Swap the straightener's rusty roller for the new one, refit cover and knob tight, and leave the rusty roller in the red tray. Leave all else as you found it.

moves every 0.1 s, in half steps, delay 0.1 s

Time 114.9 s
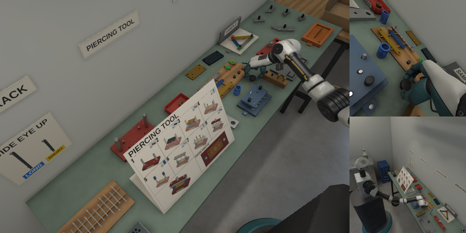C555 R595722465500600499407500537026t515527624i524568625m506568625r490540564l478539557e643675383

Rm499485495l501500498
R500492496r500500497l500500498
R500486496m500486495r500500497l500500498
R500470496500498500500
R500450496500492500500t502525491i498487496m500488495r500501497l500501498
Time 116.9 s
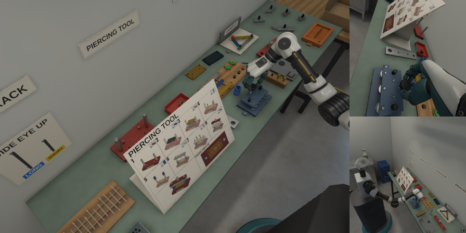C555 R586706436500600500406500466025t515527624i524567625m506568625r489543556l478542551e645679381

hold
hold
R500498498t503525491
R500500498
R500502498t503526491i498488496
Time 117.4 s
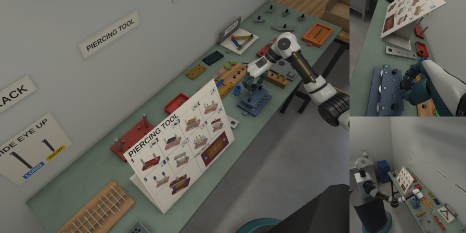C555 R586706436500600499406500466025t515527624i524567625m506567625r489543556l478542551e645679381

R500504496i498487496m500487495
R500506496t502526491
R500506496m500488495
R500506498
R500506496t502525492i498488497
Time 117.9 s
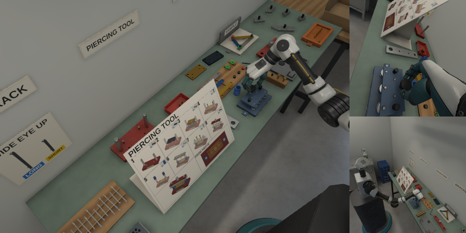C555 R586708436500600500406500466025t515527624i524567625m506567625r489543556l478542551e645679381

R500502496
hold
Rt502524492m500489496
Rt502523492i498489497
Rm500490496
R500498496500512500500t503533487i498484495m499485494
R500498496500536500500t504538483i498481493m499482492
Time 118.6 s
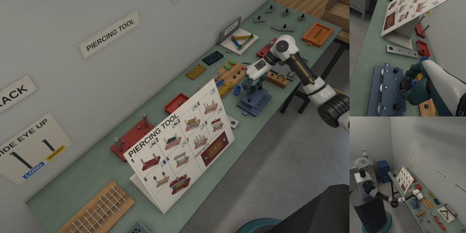C555 R586709436500600500406500466025t515527624i523567625m506567625r489543556l478542551e645680380

R500498496500562500500t505540482i497479493m499480492
R500498496502584500500
R500498496502598500500i497480493
R498500496502606500500t505538483m501481492
R498500496500610500500t504535485i498482494m501482492
